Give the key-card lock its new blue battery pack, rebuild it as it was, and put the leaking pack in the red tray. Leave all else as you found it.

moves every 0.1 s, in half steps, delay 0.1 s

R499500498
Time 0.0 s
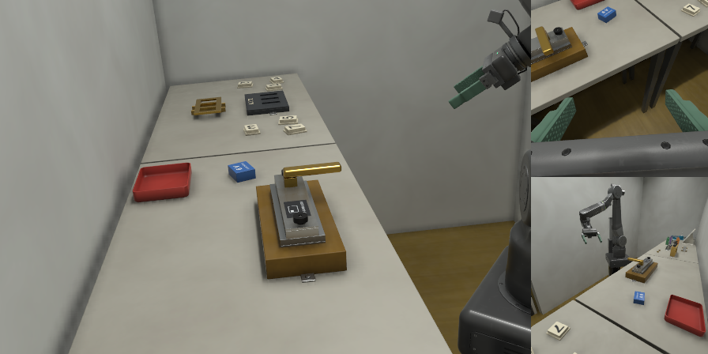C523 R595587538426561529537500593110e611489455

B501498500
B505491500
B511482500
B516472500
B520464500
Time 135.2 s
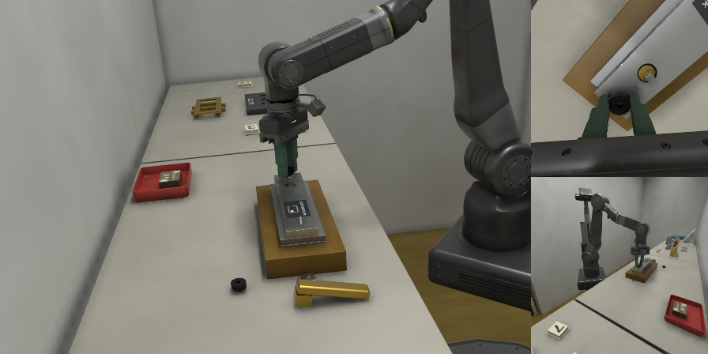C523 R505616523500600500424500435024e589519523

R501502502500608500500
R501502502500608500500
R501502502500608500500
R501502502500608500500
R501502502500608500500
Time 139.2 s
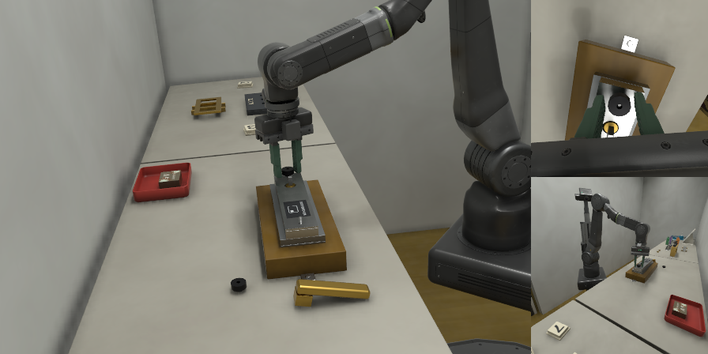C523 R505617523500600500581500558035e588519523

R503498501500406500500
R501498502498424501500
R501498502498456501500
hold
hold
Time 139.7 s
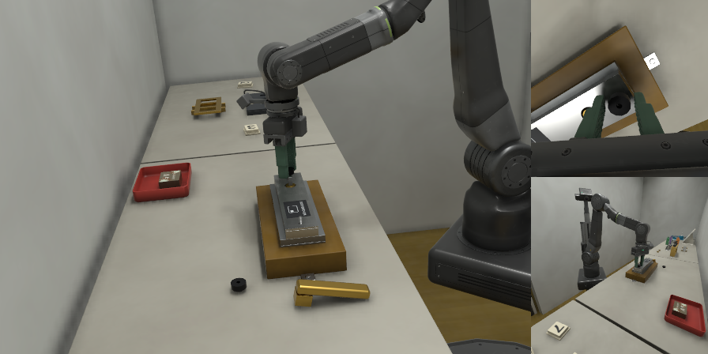C523 R504617523500600499537500593035e588519524

R503500501500500500465
hold
hold
hold
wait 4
R501498502501532502500
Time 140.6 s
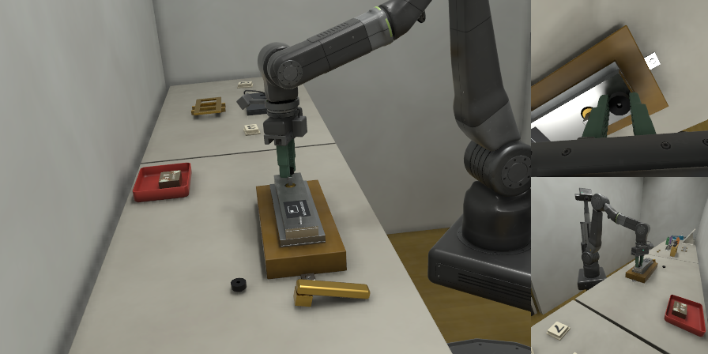C523 R505617523500600499537500593024e588519523

R501498502501566502500
R501498502500588500500
R501498502500602500500
R501498502500606500500
R501498502500608500500
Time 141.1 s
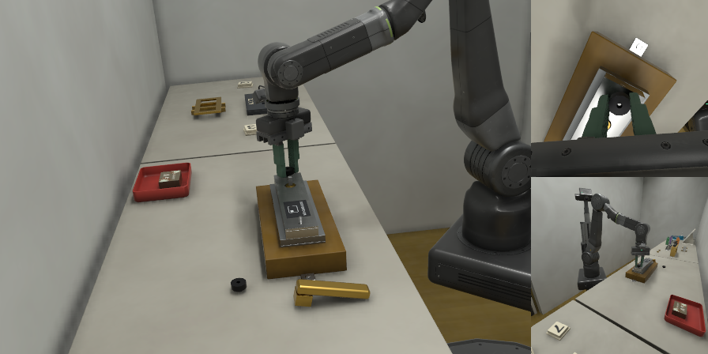C523 R505617523500600500590500544024e589519524

R501498502500608500500
R501498502500608500500
R501498502500608500500
R501498502500608500500
R501498502500608500500
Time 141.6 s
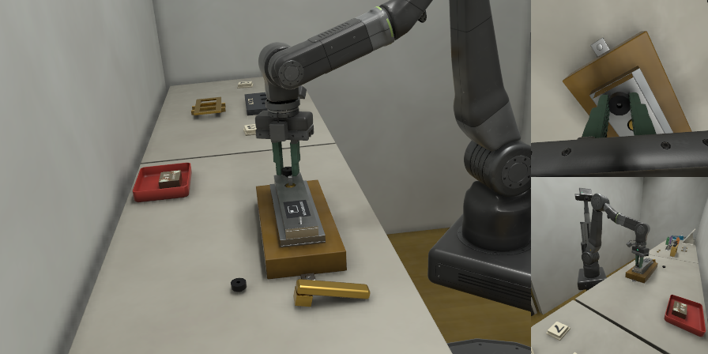C523 R505617523500600500584500446024e589519523

R501498502500608500500
R501498502500608500500
R501498502500606500500
R501498502500606500500
R501498502500608500500
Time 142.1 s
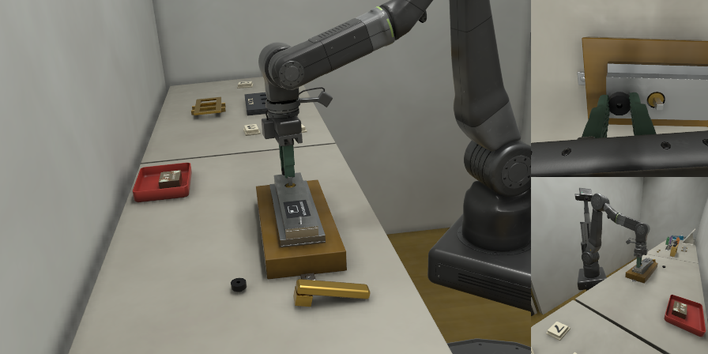C523 R505617523500600500498500400024e589519523

R501498502500608500500
R501498502500608500500
R501498502500608500500
R501498502500608500500
R501498502500608500500
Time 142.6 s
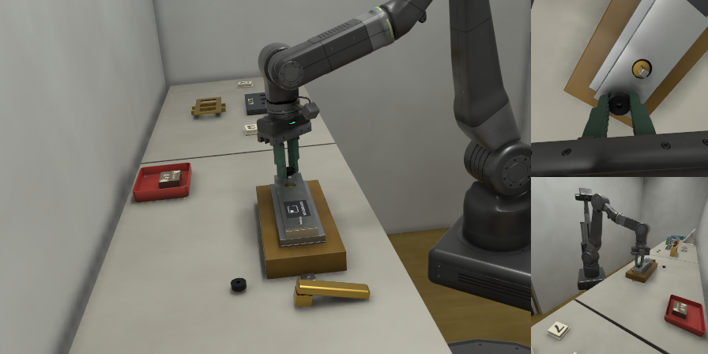C523 R505617523500600500414500450024e588519523

R501498502500608500500
R501498502500608500500
R501498502500608500500
R501498502500608500500
R501498502500606500500
